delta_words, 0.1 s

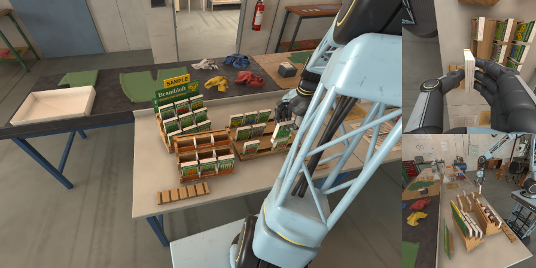R 384 567 595, -1 100 9, -22 -9 97, 15, tips 0 -20 176, 30 18 179, 0 19 178, -30 19 178. Base. Camera 858, 0 73 68, 100 0 0

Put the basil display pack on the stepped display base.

R left 55 down 4 near 19 tipnear 1 cw 1 tipleft 1 close 14t500510496i500494498m500496498r500495499 B500500500
